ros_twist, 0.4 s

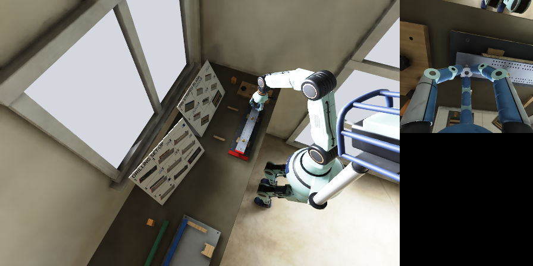R 374 -248 77, 0 0 -100, 34 94 0, 18, tips 0 -17 146, 15 9 146, -14 8 146. Base. Camera 343 646 1238, 23 -42 -88, -90 -43 -3

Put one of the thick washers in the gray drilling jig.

twist: {linear: {x: -0.001, y: 0.000, z: -0.014}, angular: {x: 0.00, y: 0.01, z: 0.01}}
gripper: {position: 0.003}
thumb: {thumb_x: 0.000, thumb_y: 0.000, thumb_z: 0.000}
index: {index_x: -0.001, index_y: -0.003, index_z: -0.001}
middle: {middle_x: 0.000, middle_y: 0.000, middle_z: 0.000}
cmd_vel: {linear: {x: 0.000, y: 0.000}, angular: {z: 0.000}}
